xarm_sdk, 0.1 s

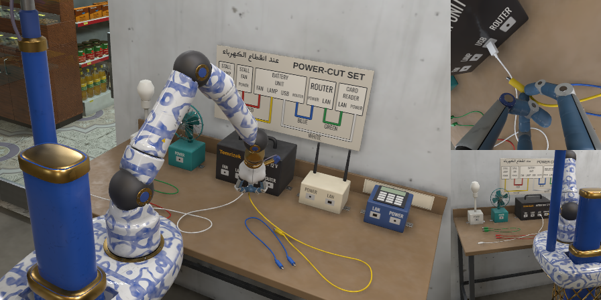R 532 -99 77, 34 19 -92, -80 -45 -39, 14, tips 0 27 100, 8 1 135, -8 1 135. Base. Camera -723 -718 894, 78 45 -43, 52 -85 4
arm.set_servo_cartesian([531.8, -98.8, 77.3, -156.8, 0.0, -60.4])
arm.set_gripper_position(81)
arm.move_thumb(0.0, 27.4, 100.1)
arm.move_index(8.4, 1.3, 134.7)
arm.move_middle(-8.3, 1.3, 134.7)
base.move(0.0, 0.0, 0.0)

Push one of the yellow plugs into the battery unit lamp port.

arm.set_servo_cartesian([541.2, -57.2, 78.1, -157.2, 0.2, -72.9])
arm.set_gripper_position(1)
arm.move_thumb(0.0, 27.8, 100.1)
arm.move_index(-2.0, -0.1, 128.2)
arm.move_middle(2.0, -0.5, 128.2)
base.move(-0.2, 0.0, 0.0)
